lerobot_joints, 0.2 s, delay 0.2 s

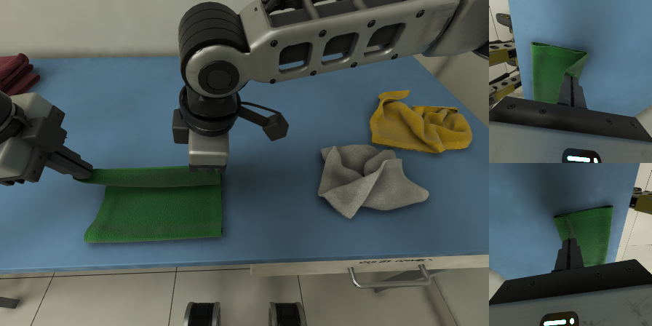R joints 100 11 -96 111 86 -74 6, 351 67 922, 16 19 -97, -98 -7 -18, 3. L joints 96 85 -93 135 90 -78 -37, 336 275 920, 19 -16 -97, 98 7 18, 2. Torso joints 354. Base. Head 0 52. Camera 115 0 1220, 62 0 -79, 0 -100 0
{"right_j1.pos": 100.0, "right_j2.pos": 10.7, "right_j3.pos": -96.0, "right_j4.pos": 110.6, "right_j5.pos": 86.5, "right_j6.pos": -73.6, "right_j7.pos": 6.3, "right_grip.pos": 3, "left_j1.pos": 96.4, "left_j2.pos": 84.7, "left_j3.pos": -93.1, "left_j4.pos": 134.9, "left_j5.pos": 90.1, "left_j6.pos": -77.9, "left_j7.pos": -36.5, "left_grip.pos": 2, "t1.pos": 354.3, "forward.pos": 0.0, "left.pos": 0.0, "turn_left.pos": 0.0, "pan.pos": 0.1, "tilt.pos": 51.9}

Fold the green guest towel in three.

{"right_j1.pos": 96.2, "right_j2.pos": 9.1, "right_j3.pos": -99.6, "right_j4.pos": 117.7, "right_j5.pos": 80.8, "right_j6.pos": -72.2, "right_j7.pos": 16.8, "right_grip.pos": 0, "left_j1.pos": 90.4, "left_j2.pos": 90.4, "left_j3.pos": -96.8, "left_j4.pos": 141.9, "left_j5.pos": 84.3, "left_j6.pos": -73.3, "left_j7.pos": -36.0, "left_grip.pos": 0, "t1.pos": 354.5, "forward.pos": 0.1, "left.pos": 0.0, "turn_left.pos": 0.0, "pan.pos": 0.1, "tilt.pos": 51.9}
